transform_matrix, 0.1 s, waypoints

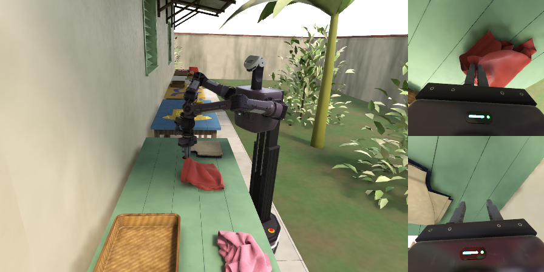R 473 -303 997, 25 -13 -96, 97 9 24, 49. L 570 -2 968, 0 -1 -100, -98 -19 0, 6. Base. Camera 1248 1240 1625, -51 -79 -35, -85 53 3
right matrix: -0.055 0.967 0.247 0.473 0.987 0.090 -0.132 -0.303 -0.150 0.237 -0.960 0.997; gripper: 0.049
left matrix: 0.186 -0.983 0.005 0.570 -0.983 -0.186 -0.006 -0.002 0.007 -0.004 -1.000 0.968; gripper: 0.006
base: 0.000 0.000 0.000

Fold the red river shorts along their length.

right matrix: -0.206 0.956 0.211 0.481 0.966 0.232 -0.111 -0.274 -0.155 0.181 -0.971 0.985; gripper: 0.046
left matrix: 0.399 -0.917 0.004 0.584 -0.917 -0.399 -0.003 0.020 0.004 -0.002 -1.000 0.975; gripper: 0.007
